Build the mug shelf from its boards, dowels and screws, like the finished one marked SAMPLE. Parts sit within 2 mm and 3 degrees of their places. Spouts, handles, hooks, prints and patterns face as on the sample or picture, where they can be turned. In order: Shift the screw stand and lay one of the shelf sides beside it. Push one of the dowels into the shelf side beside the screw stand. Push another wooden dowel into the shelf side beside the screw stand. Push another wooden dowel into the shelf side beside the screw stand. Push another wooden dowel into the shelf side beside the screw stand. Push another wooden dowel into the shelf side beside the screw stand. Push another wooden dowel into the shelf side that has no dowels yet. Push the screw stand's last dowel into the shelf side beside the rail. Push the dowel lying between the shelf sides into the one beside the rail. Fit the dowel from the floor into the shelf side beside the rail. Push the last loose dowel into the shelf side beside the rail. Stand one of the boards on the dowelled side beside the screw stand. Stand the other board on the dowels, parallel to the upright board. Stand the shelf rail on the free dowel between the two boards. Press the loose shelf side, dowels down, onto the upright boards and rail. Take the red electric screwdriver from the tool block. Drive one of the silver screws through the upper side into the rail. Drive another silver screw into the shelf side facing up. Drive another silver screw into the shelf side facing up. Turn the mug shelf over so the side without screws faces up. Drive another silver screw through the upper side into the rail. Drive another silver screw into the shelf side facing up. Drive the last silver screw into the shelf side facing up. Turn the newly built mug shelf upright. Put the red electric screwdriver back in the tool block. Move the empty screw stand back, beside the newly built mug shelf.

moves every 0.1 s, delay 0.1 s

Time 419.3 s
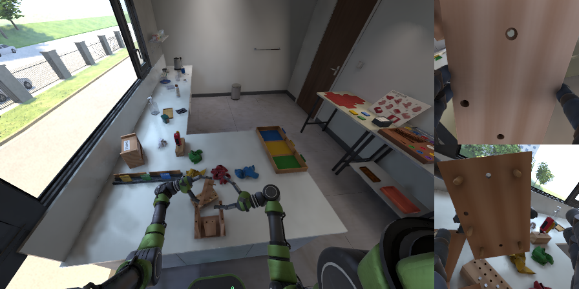C543 R510662343411508545535448578126t500425646i512574647m488574647e555655246 L488668348597503474524447582113t500564646i512434647m488434647e441650268 E494543

R543508540497530483500 L499485488515468504500
R538507537497528485500 L500485487514465504500
R530506529498522489500 L500484486510464506500
R521504521499516492500 L501485486507463506500
R512502511499509495500 L501485486503463509500
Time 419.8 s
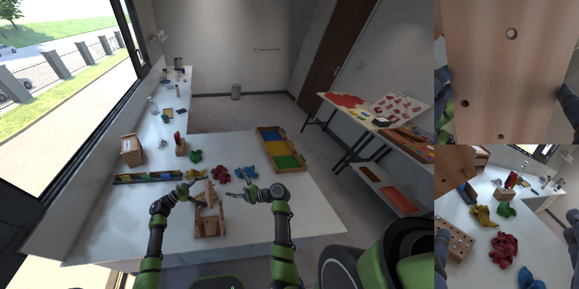C543 R527666360438526574552442563126t500425646i512574647m488574647e555655246 L488663345597511521492433574113t500564646i512434647m488434647e445655239 E494543

L501486485499464510500
L500486485496466513500
L499487486493469514500
L499490487490473516500
L500496487485478518500
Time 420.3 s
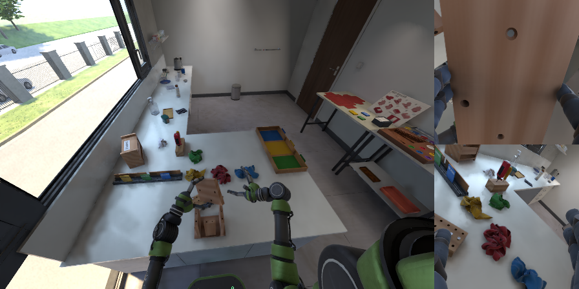C543 R529666362443529577553441561126t500425646i512574647m488574647e555655246 L488658341572527564469431565113t500564646i512434647m488434647e443651211 E494543

L501500487481481520500
L503506486477485522500
L505510485473489524500
L505513485471493525500
L504514486469495524500
